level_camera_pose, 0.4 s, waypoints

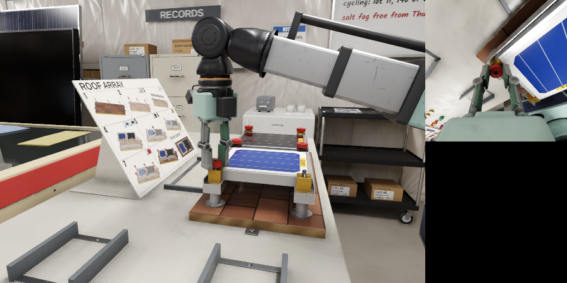R 5 165 565, 0 100 0, 83 0 56, 26. Base. Camera 1157, 0 22 98, 100 0 0
R501541391500600500583500556026 B500500500

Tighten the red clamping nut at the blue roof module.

R501541391500600500592500462017
